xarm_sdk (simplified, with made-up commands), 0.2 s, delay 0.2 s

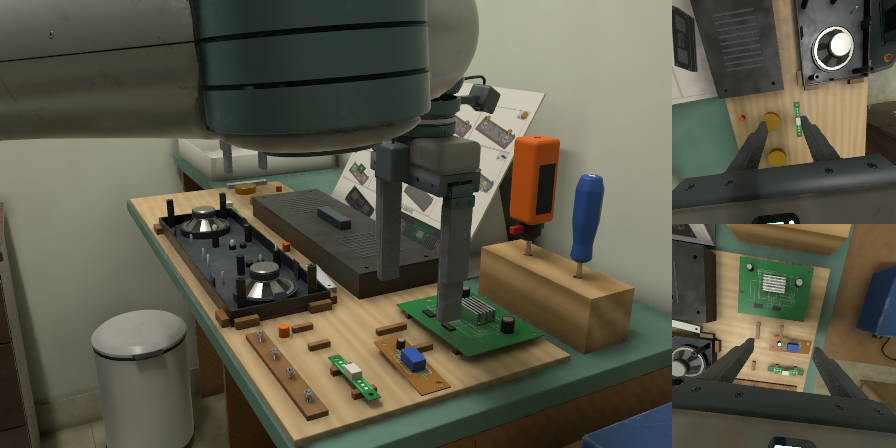R 518 -414 894, 0 0 -100, -15 -99 0, 106. L 638 225 897, -1 -1 -100, -99 14 0, 60. Base. Camera 97 -878 1167, 54 78 -31, 82 -57 -1
right.set_servo_cartesian([518.2, -414.3, 894.1, -179.8, 0.1, -8.4])
right.set_gripper_position(704)
left.set_servo_cartesian([637.6, 224.8, 896.9, 179.7, -0.5, -98.0])
left.set_gripper_position(395)
base.move(0.0, 0.0, 0.0)

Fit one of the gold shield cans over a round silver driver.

right.set_servo_cartesian([518.2, -414.3, 893.8, -179.8, 0.2, -8.4])
left.set_servo_cartesian([682.1, 326.4, 886.2, 180.0, -0.2, -97.9])
